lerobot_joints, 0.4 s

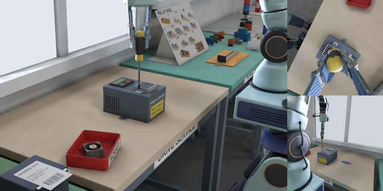R joints -9 14 20 96 -3 72 -109, 434 203 279, -3 2 -100, 66 75 -1, 31. Torso joints 380. Base. Camera -253 1296 593, 48 -80 -36, -85 -53 3
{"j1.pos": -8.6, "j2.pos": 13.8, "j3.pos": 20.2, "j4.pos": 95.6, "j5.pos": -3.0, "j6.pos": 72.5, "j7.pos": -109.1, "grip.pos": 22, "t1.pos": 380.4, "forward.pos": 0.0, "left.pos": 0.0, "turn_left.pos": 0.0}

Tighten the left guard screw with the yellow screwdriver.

{"j1.pos": -8.7, "j2.pos": 14.3, "j3.pos": 20.1, "j4.pos": 96.3, "j5.pos": -3.2, "j6.pos": 71.3, "j7.pos": -108.9, "grip.pos": 16, "t1.pos": 380.4, "forward.pos": 0.0, "left.pos": 0.2, "turn_left.pos": 0.0}
